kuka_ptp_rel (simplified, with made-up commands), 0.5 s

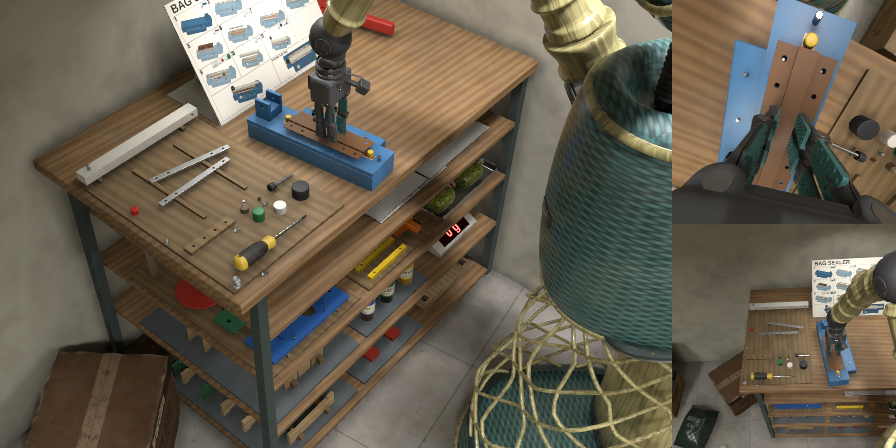R joints 150 5 -16 123 9 -27 10, 587 -376 90, 0 0 -100, 57 82 0, 22. Torso joints 578. Base. Camera 601 1130 1276, -1 -71 -70, -100 1 0

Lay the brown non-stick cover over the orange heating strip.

PTP_REL {A1 -1.02, A2 0.40, A3 0.19, A4 0.08, A5 0.06, A6 1.18, A7 -0.10}
GRIP(16.5)
